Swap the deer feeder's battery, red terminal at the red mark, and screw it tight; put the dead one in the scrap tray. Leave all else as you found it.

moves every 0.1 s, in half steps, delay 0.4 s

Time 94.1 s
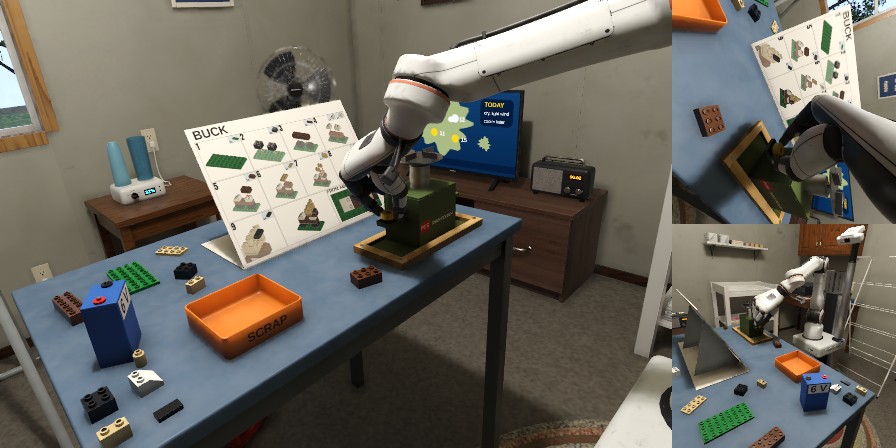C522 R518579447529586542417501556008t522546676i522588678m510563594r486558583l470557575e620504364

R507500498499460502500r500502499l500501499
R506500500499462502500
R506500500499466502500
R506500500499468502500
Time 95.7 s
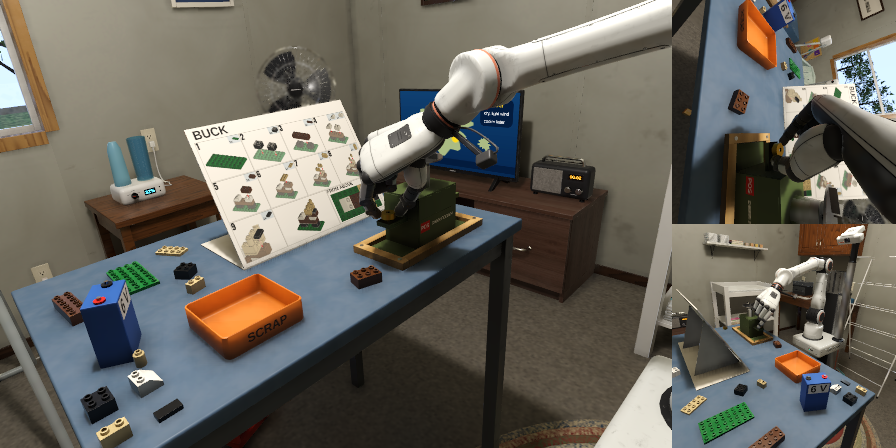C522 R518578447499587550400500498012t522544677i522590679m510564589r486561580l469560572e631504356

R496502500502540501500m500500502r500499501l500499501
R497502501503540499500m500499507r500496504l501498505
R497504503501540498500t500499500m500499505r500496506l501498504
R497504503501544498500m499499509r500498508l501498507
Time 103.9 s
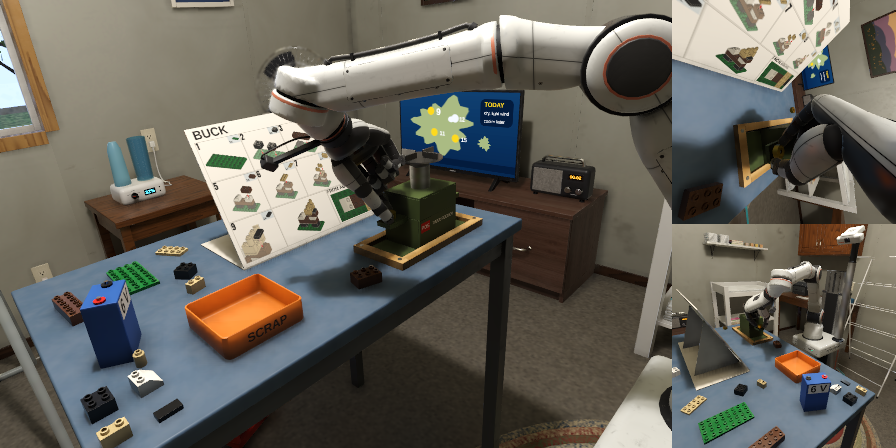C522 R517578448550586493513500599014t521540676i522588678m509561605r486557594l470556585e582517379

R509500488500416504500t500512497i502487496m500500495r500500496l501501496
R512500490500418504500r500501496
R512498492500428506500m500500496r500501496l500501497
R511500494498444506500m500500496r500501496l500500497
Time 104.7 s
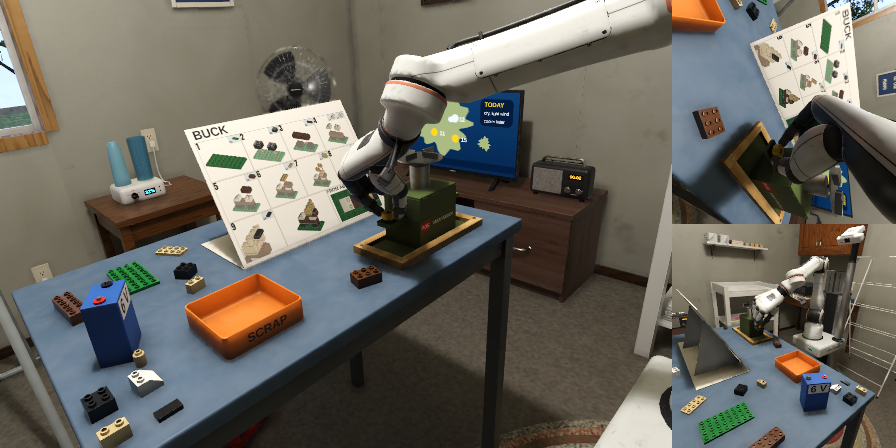C522 R517578447530586542418501557009t522544676i522586678m509562596r486557585l470557577e621504363

R509500499499462502500
R508500501499464502500
R508500501497466501500i502486496m500501499r500502499
R508498501498472499500
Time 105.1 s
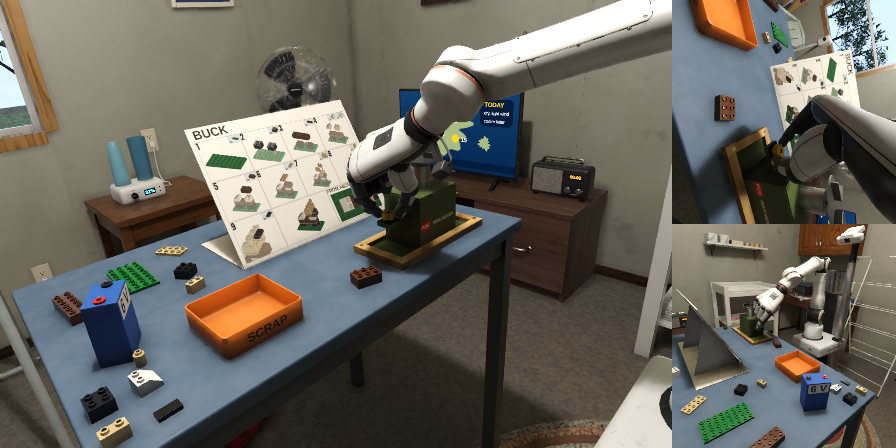C522 R518578446514586548404501527009t522544676i522586678m509562591r486558581l469559573e630504359

R506498502499486502500
Rt499509498i503484495
hold
hold
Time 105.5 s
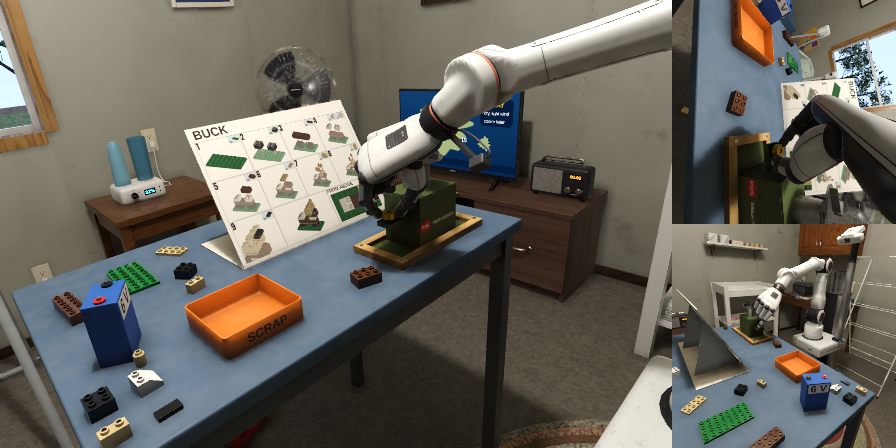C522 R518578446502586550400500503010t522544675i522586678m509564590r485560580l469559572e632504356

R502502501
hold
hold
hold
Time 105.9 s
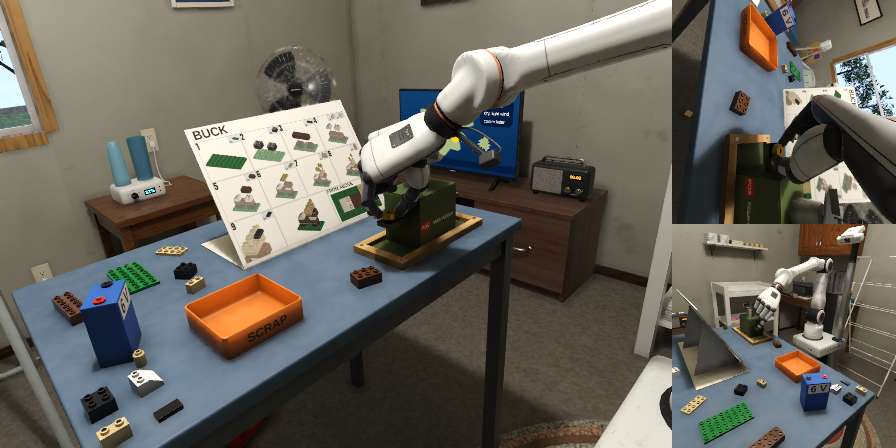C522 R518578446496587550400500493010t522544676i523586678m509564589r486561579l469559572e632504356

R504500501500502500500t499507498i501490497
R504500501500508500500t500502500i500498500
R502500501501518498500t500499500i500501500
R500500500501528498500t500498500i500501500
R497502501500534500500t500497500i500501499
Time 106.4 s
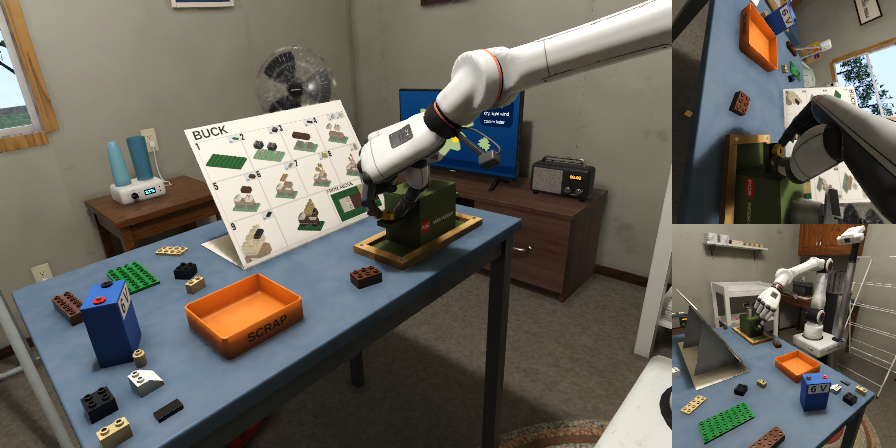C522 R518578446496587550400500494010t522544676i523586678m509564589r486561579l469559572e632504356

R497502501500538500500t500497500i500501499
R496502500500540500500t500499500r501500500l499500500
R495500502500540500500t500501500
R497502503503540499500
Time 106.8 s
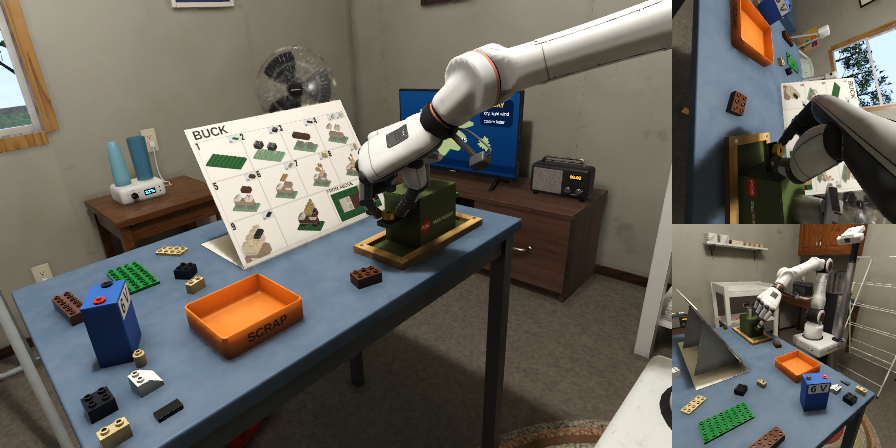C522 R518578446502587550400500503012t522543676i523588679m509564589r486561579l469559572e632504357

R497502503503540499500
R495502502501546498500r499500500l501500500
R494502504501562498500
R493502506501576498500t500499500i499503500m500498507r499500504l501500504
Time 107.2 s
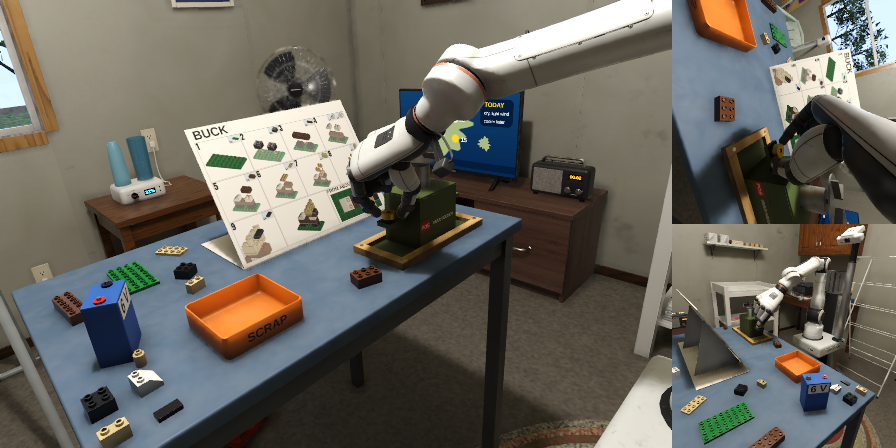C522 R518578447517587546406500535015t522541676i523590678m509564589r487561579l468559572e629504360

R493502508501582498500m500499505r500498505l501499505
R495504509499584497500m500499510r500497509l501497509
R497506507500584496500m500501506
R499504508500578496500m499501505r500499506l501498504
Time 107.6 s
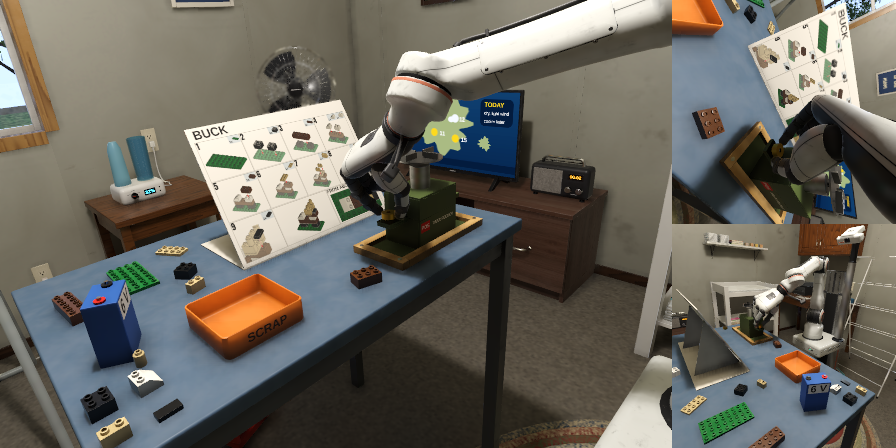C522 R518578447533587537426500567015t522542676i523590678m509564589r486561579l468559572e618504365

R501504509498574495500m499500503
R502504507497556497500r500500502l501500502
R502506501497528497500t500499500m500500503r500500502
Rt500499501m500500503
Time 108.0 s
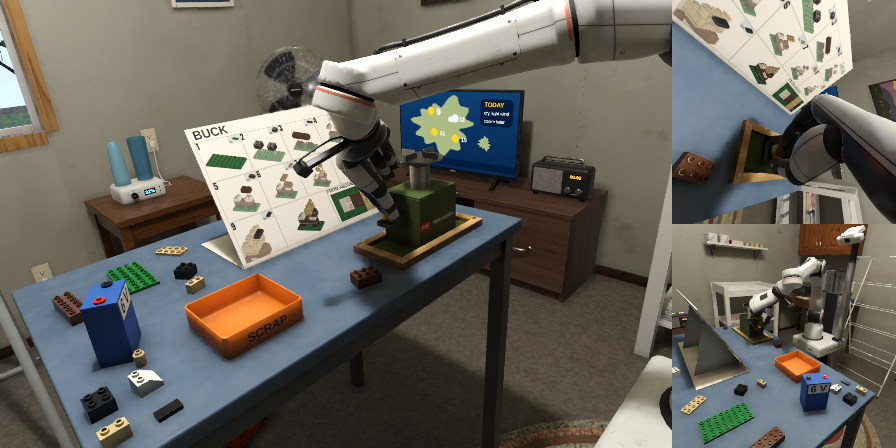C522 R517578448546588514471499596017t522540676i522593678m509562598r486558588l469557580e595510373

Rl500500501
Rm500499502
hold
Rt500504500i500499500r500499501
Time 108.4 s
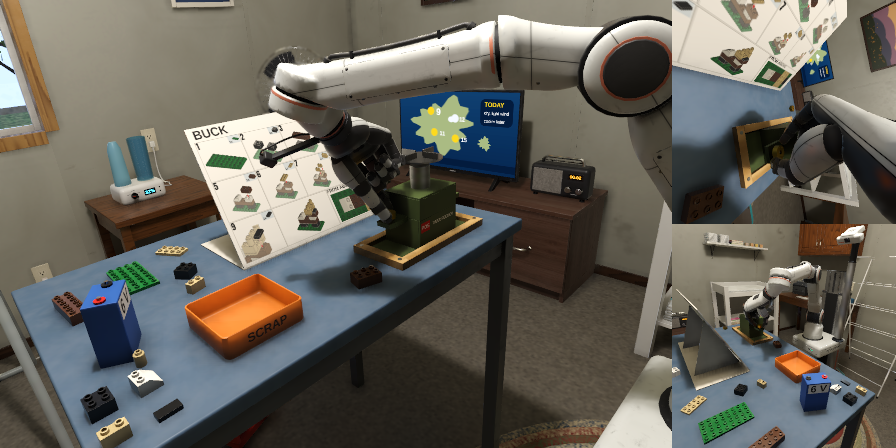C522 R517578448548587491518500598017t522540676i522594678m509562602r486558592l470556583e581518380

R503502499500498500500t500506499i500496500
hold
R504502500500498500500t499500500i500496500
R504502501500496500500t500499500i500496500
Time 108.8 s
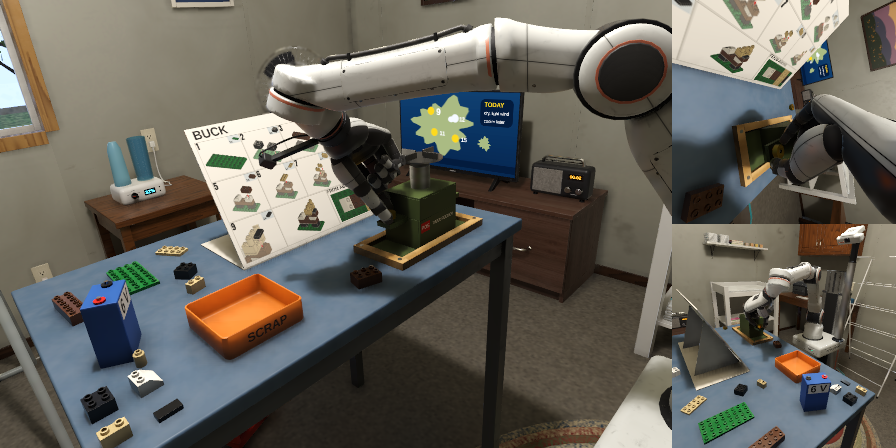C522 R517578448549587491518500598017t521539677i522594678m509561605r486558593l470556584e580518381

R504502501500494500500i500496500
R503500499500492500500i500495500
R504500495500476500500t500502500i500499500
R503502493500454500500t501507498i501495498m500500499r500501498l501500499
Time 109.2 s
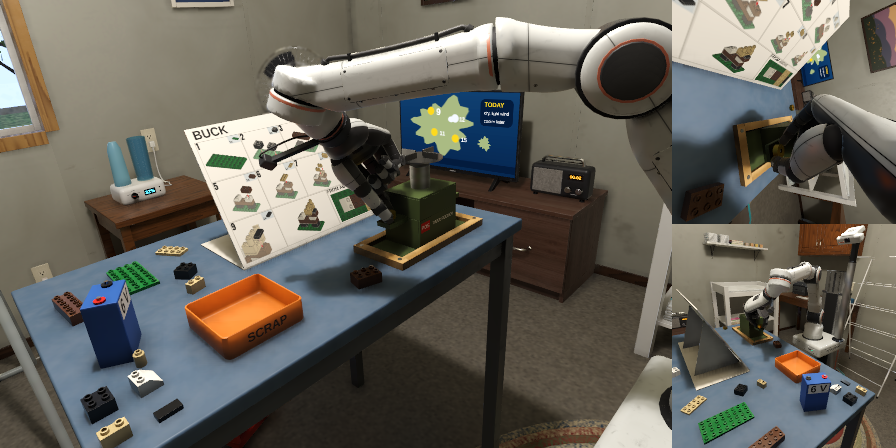C522 R517578448549587492516500599012t521543677i522590678m509561605r486557594l470556584e580518380

R504500489501436503500t501513497i502489496m500500496r500500496l501500496
R504500489500424504500t501515496i502486495m500500495r500500496
R507500488500418504500m500500495r500500496l501501496
R509500488500416504500m500500495r500500496l501501496
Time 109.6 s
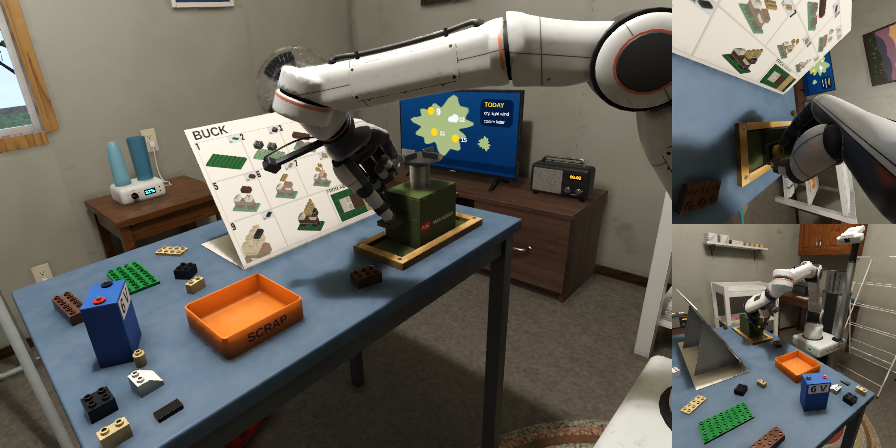C522 R517578448551586498503500600011t521542677i522587678m509561605r486557594l470556584e583516379

R511500489500414504500i502487496m500500496r500500496
R512500492500422506500m500500496r500501496l500501497
R511500494500438506500m500500496r499501496l500501497
R510500495499452504500t500513497m500500496r499501496l500501497
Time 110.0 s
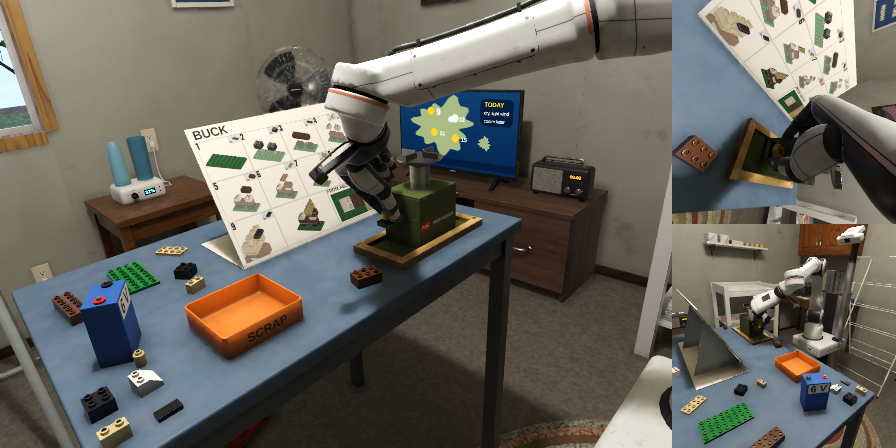C522 R517578447545586525449501586009t522544676i522586677m509562599r486557588l470557579e602507370

R510500497499458504500m500500496l500501497
R509500499499458504500m500501497r500502498
R509500499499460502500
R509500499499460502500m500502498r500502499l500501499
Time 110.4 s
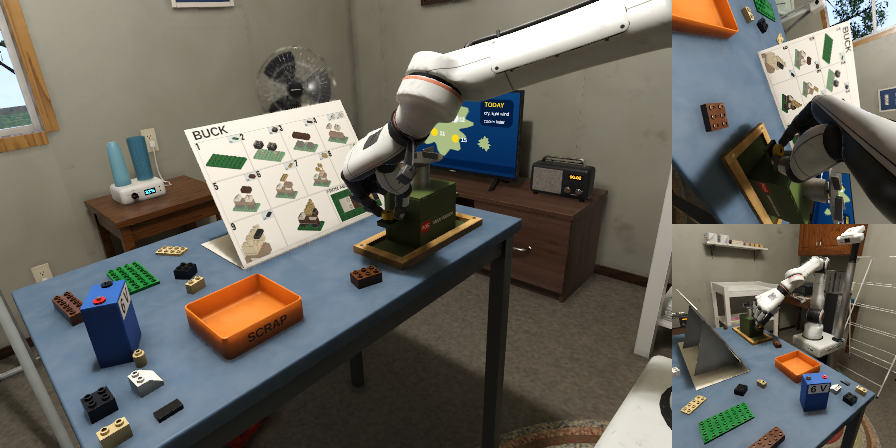C522 R518578447525586544413501548008t522545676i522587678m509562594r486557583l470558575e623504363

R508500501499464502500
R508500501499466502500r499502499
R507500503499466502500
R506498502499478502500
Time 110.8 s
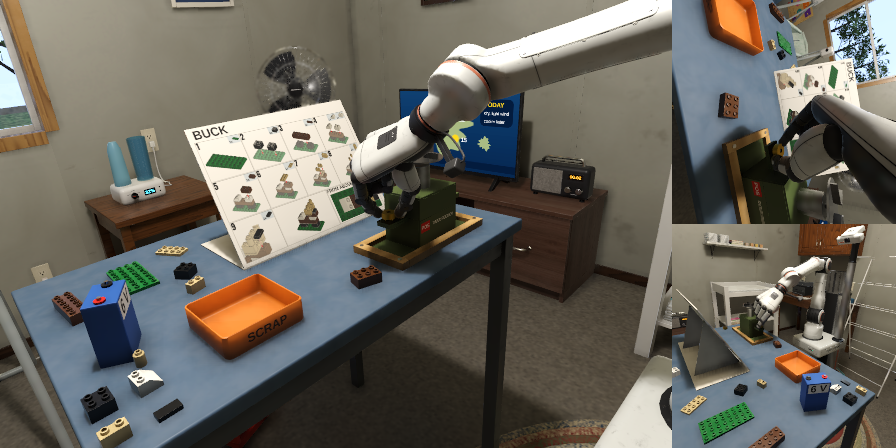C522 R518578446511586549402501519009t522545676i522587678m509563590r486559581l469559573e630504358

hold
hold
hold
R502500501500504500500t500506498i501492498
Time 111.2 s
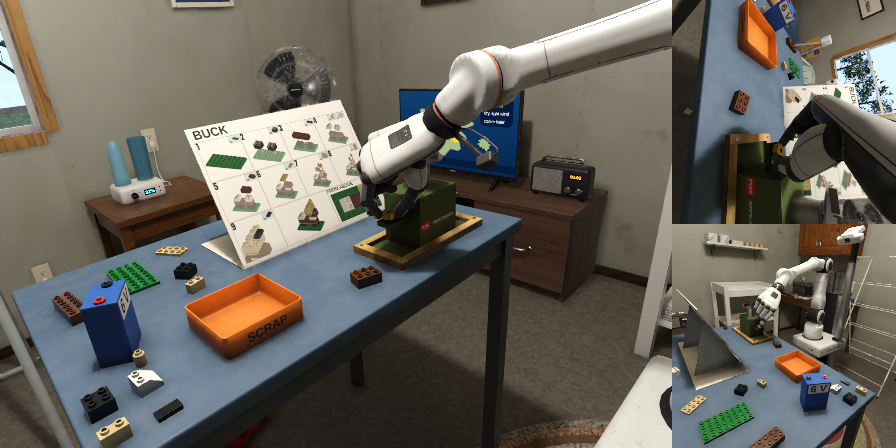C522 R518578446499586550400500497009t522546676i522587678m509564589r486561580l469560572e632504356

R502500501500508500500t499500500i500499500
R500500500500518500500t500499500i500501500
R498500499500528500500t500498500i500501500
R496502500500534500500t500498500i500501500
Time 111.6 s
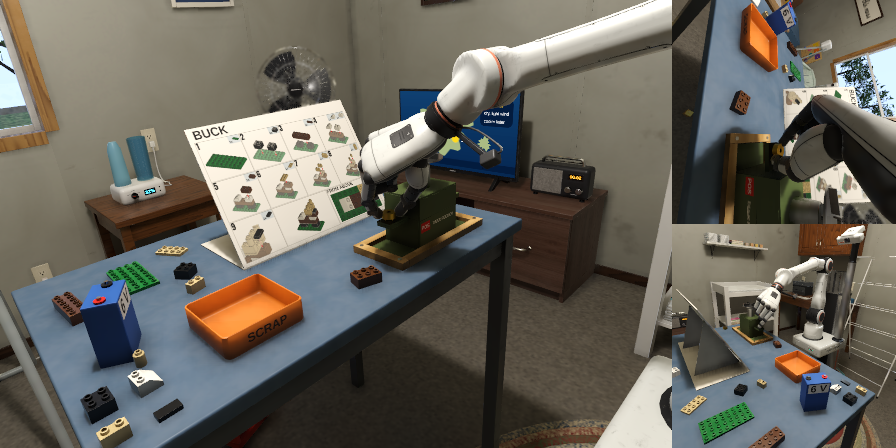C522 R518578446497587550400500493009t522545676i522587678m509564589r485561580l469560572e632504356

R496504500500538500500t500497500i499502500
R496504500500540500500i499502499
R496502500500540500500i500502499
R496502500501540498500m500498504r500498503l501498503
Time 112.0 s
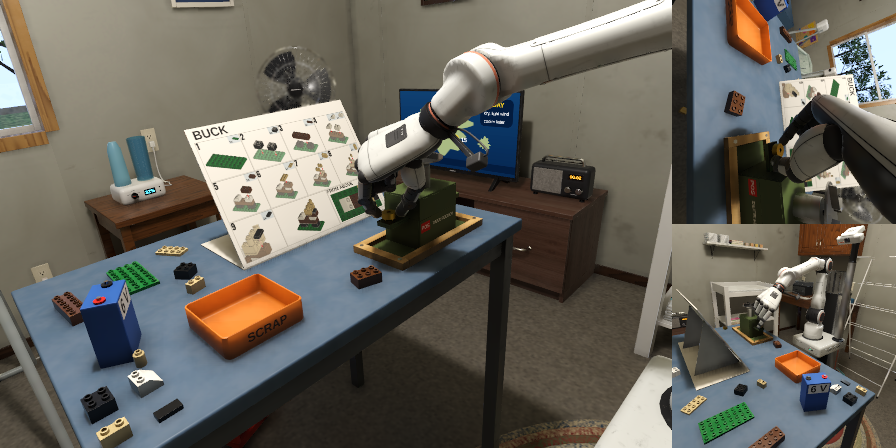C522 R518578446505587550400500509013t522543676i522590678m509564589r485561580l469560572e632504356

R496502500501540498500i500501500m500499506r501496505l500498505
R495502502501544498500t500499500m500498511r501498509l500497508
R494502504501562498500m500500507r501500506l500498506
R493504506501578498500m499501506r500500503l500501504
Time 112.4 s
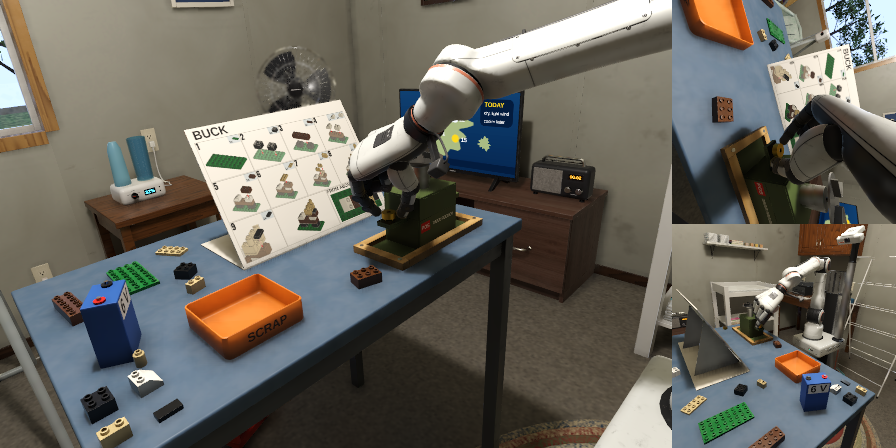C522 R518578447519587545408500538016t522541676i522592677m509564589r485561580l469560572e629504360

R493504508501584498500m499500503r499500503l501500502
R495504509501584496500m499500503l501500502
R496506509500580496500m500500503r500500503
R501506509498578495500m500500503r500500503l501499502
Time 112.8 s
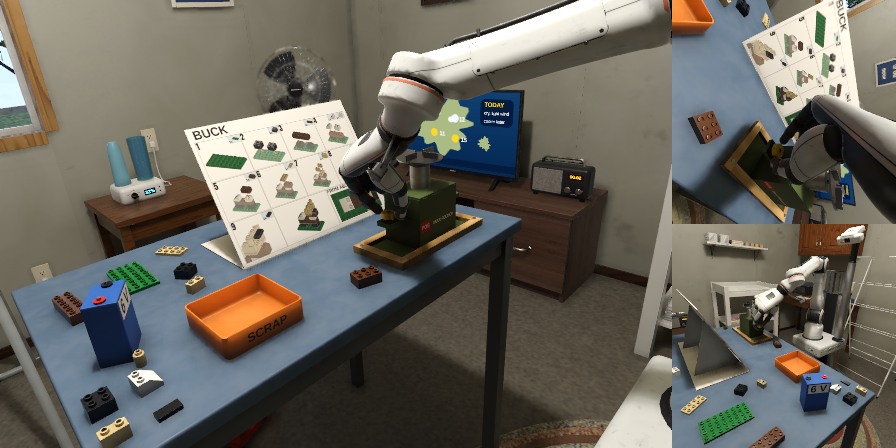C522 R517578447535587534430500572016t522540676i522593678m510562599r487558589l469556581e618504365

R503506510498576495500r500499502
R502506505497556497500
R500506500497526497500m500500501
hold
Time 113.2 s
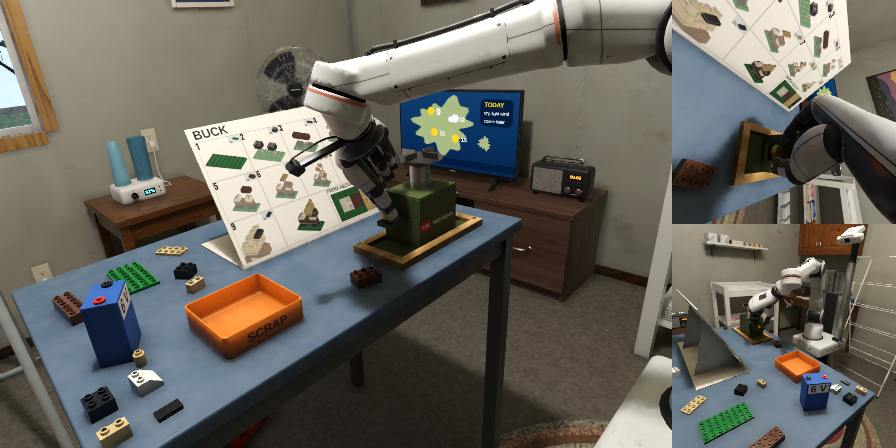C522 R517578448548588508485499599017t522540676i522593678m509562603r486558592l469556583e595510373

hold
R504504500499500497500
hold
hold
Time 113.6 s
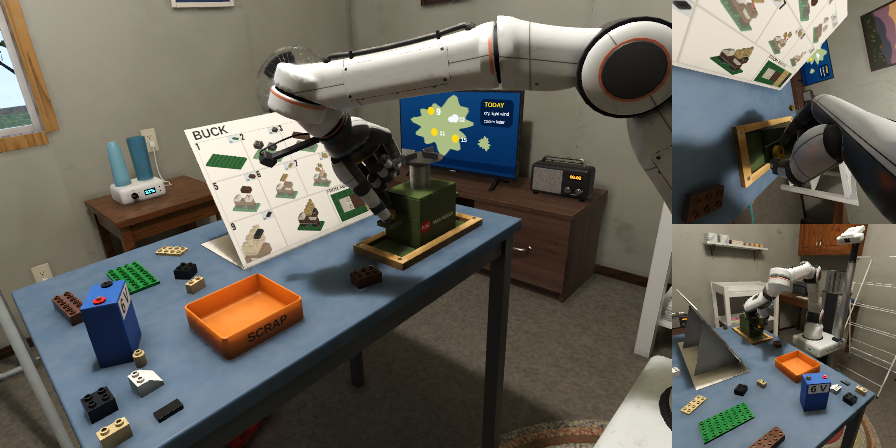C522 R516578448548587491518500598017t522540676i522593678m509562605r486557593l470555584e581518380

Rt500504500i500497500
R504500500500498500500
R503500499500496500500t500504500i500497500
R503502499t500499500i500497500
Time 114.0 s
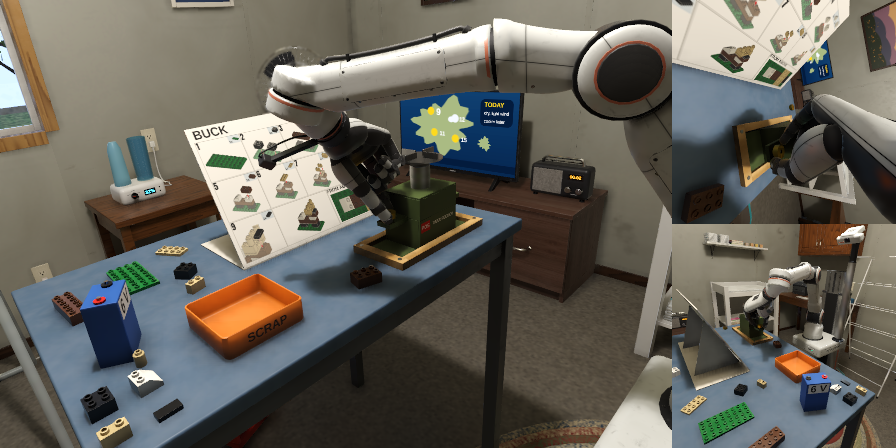C522 R517578448549587491518500598016t522540676i522593678m509562605r486557593l470555584e580519381

R504502500500496500500i500497500
R504502500500490500500i500497500
R503500497501474503500i500496500
R503500493501454503500i500499500
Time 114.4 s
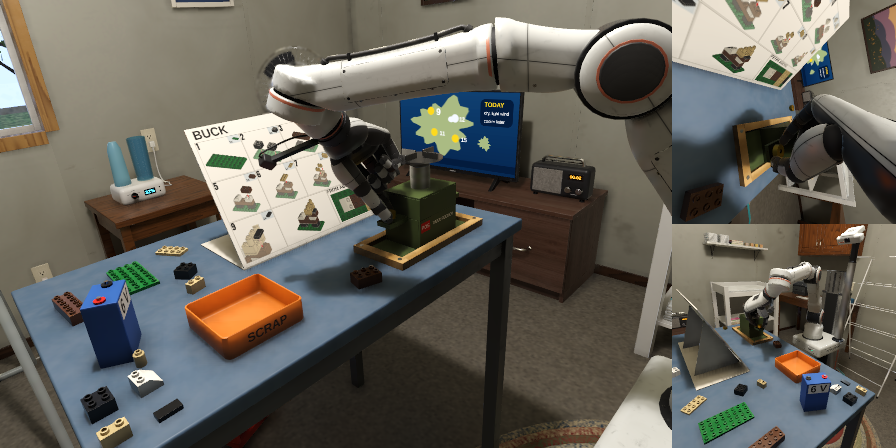C522 R517578448550586492516500599012t522543677i522590678m509562605r486557593l470555584e580518380

R504500489501436503500t500506499i500496499m500500499r500500499
R505502487501424503500t500511497i501491497m500500496r500500496l500500497
R507500488501418503500t501515496i502487495m500499495l501500496
R509500488500414504500i502487496m500500495r500500496l501501496
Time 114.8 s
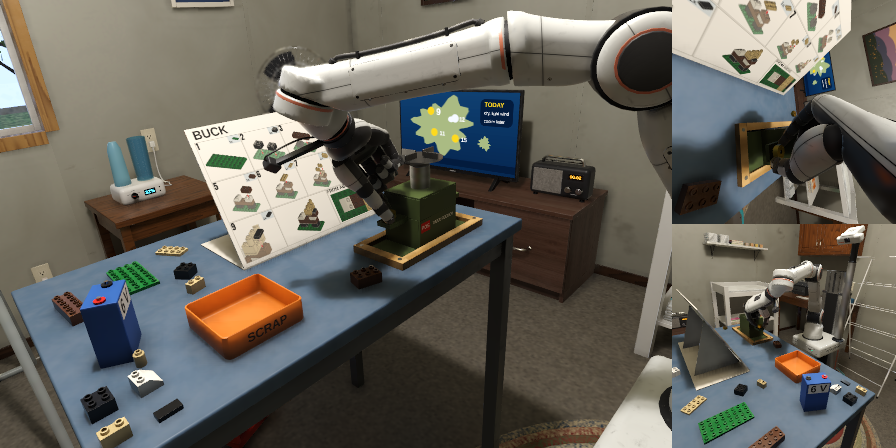C522 R517578448550586499502500600012t522541677i522587678m509562605r486557593l470555584e583516379

R511500489500414504500i502487496m500500495r500500496l501501496
R512498492500422504500m500500496r500500496
R511498494499438504500t500513497m500500496r500501496l500501497
R510500495498452506500i502486496m500500496r500501496l500501497
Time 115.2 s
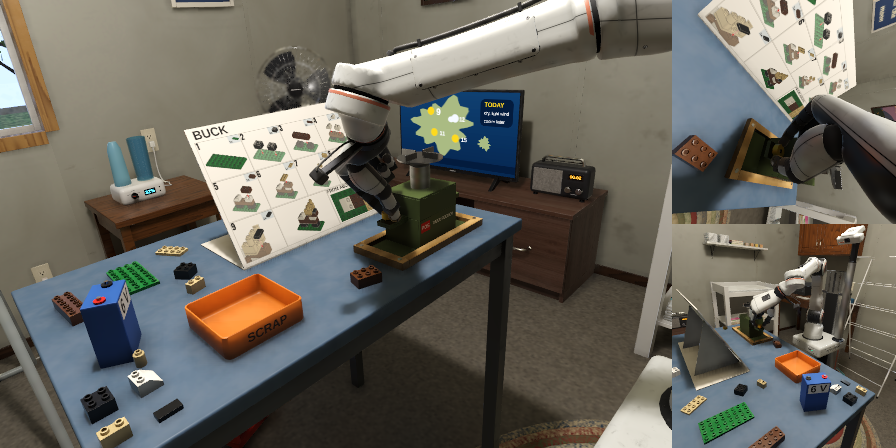C522 R517578447546586522456501590009t522544676i522586677m509562602r486557590l470556582e603507370

R508500497499458504500t500512497i502486496m500500496r500501496l500501497
R510500497499460504500m500500496r499501497l500501497
R509500499499460502500
R509500499499460502500m500501497r499502498l500501498
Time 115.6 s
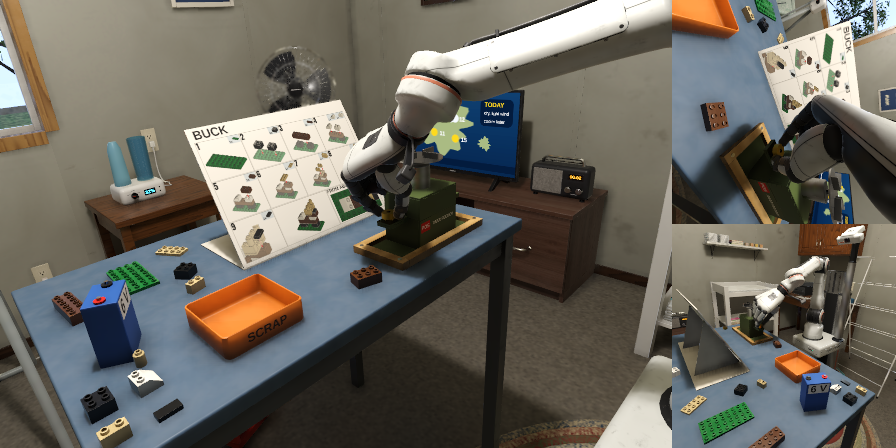C522 R518578447526586544412501548009t522545676i522587678m509562596r486557585l470557577e623504363

R508500501499462502500
R508500501499464502500
R508500501499468502500t500511497i502485495m500501499r500502499
R506498502497480501500
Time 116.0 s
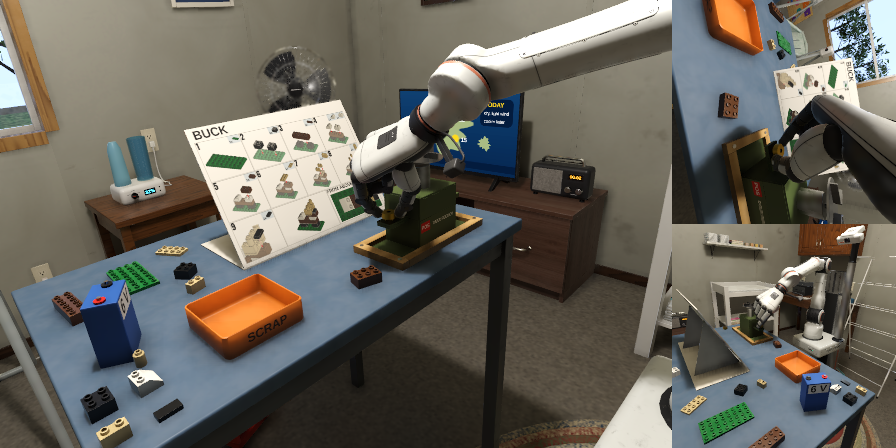C522 R518578446511586550402501519009t522545676i522587678m509562591r486558581l469559573e630504358

hold
hold
hold
R502500501500504500500t500506499i501492498
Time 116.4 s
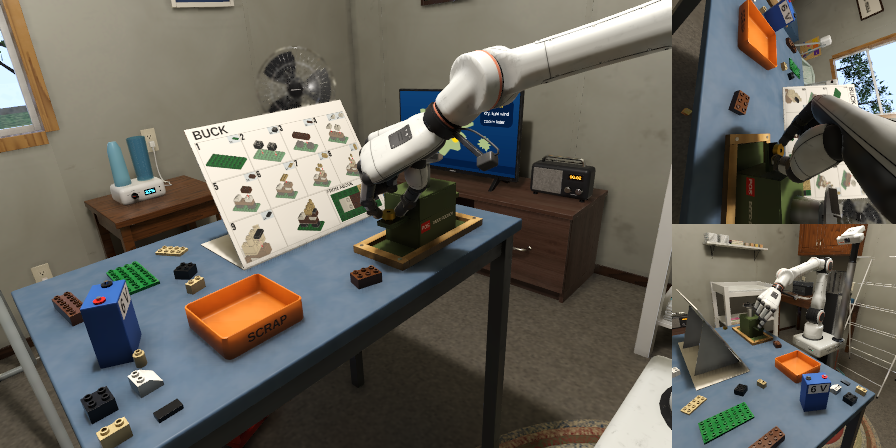C522 R518578446497586550400500495009t522545676i522587678m509564589r486560579l469559572e632504356

R502500501500508500500t500499500i500499500
R500500500500518500500i500501500
R497500501500528500500t500499500i500501500
R497502501500534500500t500498500i500502500
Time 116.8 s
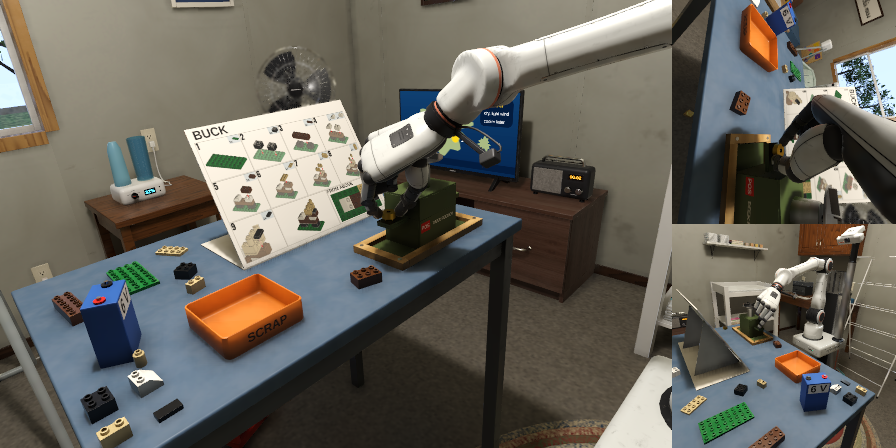C522 R518578446497587549400500494009t522545676i522587678m509564589r486561579l469559572e632504356

R496502500500538500500t500497500
R496502500502540501500t500498500
R496502500503540499500
R496502500501540498500i500502500m500498507r500498506l501498505
